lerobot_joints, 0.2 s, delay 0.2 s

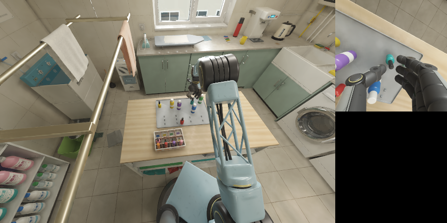R joints -41 54 -15 76 9 49 57, 771 417 109, 8 -5 -100, 86 -51 10, 24, tips 0 -25 176, 30 23 178, 0 23 178, -30 22 178. Torso joints 552. Base. Head 31 53. Camera 4 242 874, 51 31 -80, 51 -86 0
{"j1.pos": -40.7, "j2.pos": 53.8, "j3.pos": -14.8, "j4.pos": 75.6, "j5.pos": 9.3, "j6.pos": 49.4, "j7.pos": 56.8, "grip.pos": 16, "thumb_x.pos": 0.0, "thumb_y.pos": -25.0, "thumb_z.pos": 175.9, "index_x.pos": 30.3, "index_y.pos": 22.5, "index_z.pos": 177.9, "middle_x.pos": 0.0, "middle_y.pos": 22.8, "middle_z.pos": 177.9, "ring_x.pos": -30.3, "ring_y.pos": 22.2, "ring_z.pos": 178.1, "t1.pos": 551.5, "forward.pos": 0.0, "left.pos": 0.0, "turn_left.pos": 0.0, "pan.pos": 30.9, "tilt.pos": 53.3}

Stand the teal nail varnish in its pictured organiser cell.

{"j1.pos": -40.5, "j2.pos": 55.9, "j3.pos": -14.5, "j4.pos": 75.6, "j5.pos": 9.6, "j6.pos": 47.2, "j7.pos": 56.8, "grip.pos": 9, "thumb_x.pos": 0.0, "thumb_y.pos": -19.9, "thumb_z.pos": 175.9, "index_x.pos": 30.3, "index_y.pos": 17.4, "index_z.pos": 177.9, "middle_x.pos": 0.0, "middle_y.pos": 17.8, "middle_z.pos": 177.9, "ring_x.pos": -30.3, "ring_y.pos": 16.2, "ring_z.pos": 178.1, "t1.pos": 551.6, "forward.pos": 0.1, "left.pos": 0.0, "turn_left.pos": 0.0, "pan.pos": 30.8, "tilt.pos": 53.3}
